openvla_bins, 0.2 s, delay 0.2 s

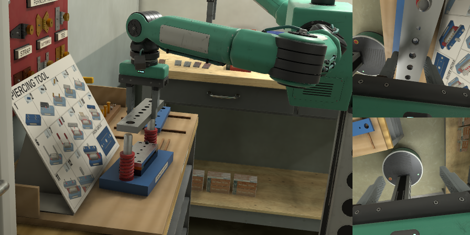R 124 -356 1852, -7 95 30, 16 -29 94, 110. L -83 -13 1264, -6 95 31, -97 -13 20, 50. Base. Camera 566, 6 -95 -31

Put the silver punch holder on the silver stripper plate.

128 128 128 128 128 128 255 128 128 128 128 128 128 92 128 128 128
